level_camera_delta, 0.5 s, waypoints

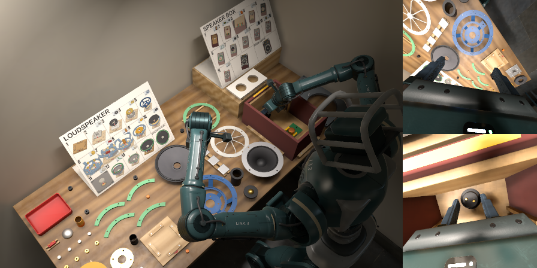R 300 1381 1140, -25 93 28, 74 -1 68, 48. L -6 1117 705, 0 100 0, -24 0 -97, 110. Base. Camera 1430, 0 81 59, 100 0 0

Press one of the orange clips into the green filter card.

R500335501500500500500 L500500500 B500500500
